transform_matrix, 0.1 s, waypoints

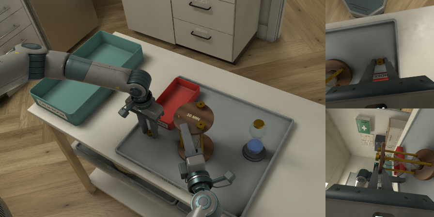R 611 167 184, 36 93 0, 0 0 -100, 10. L 562 339 20, 0 0 -100, -40 91 0, 35. Base. Camera 309 -376 1015, 27 60 -76, 84 -52 -11
right matrix: 0.932 -0.004 0.363 0.611 -0.363 0.002 0.932 0.167 -0.004 -1.000 0.001 0.184; gripper: 0.010
left matrix: -0.915 -0.404 -0.001 0.562 -0.404 0.915 -0.001 0.339 0.002 0.000 -1.000 0.020; gripper: 0.035
base: 0.000 0.000 0.000

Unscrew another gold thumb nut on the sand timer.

right matrix: 0.934 0.006 0.356 0.610 -0.356 -0.001 0.934 0.166 0.006 -1.000 0.001 0.183; gripper: 0.000
left matrix: -0.981 -0.193 -0.002 0.562 -0.193 0.981 -0.002 0.339 0.003 -0.002 -1.000 0.060
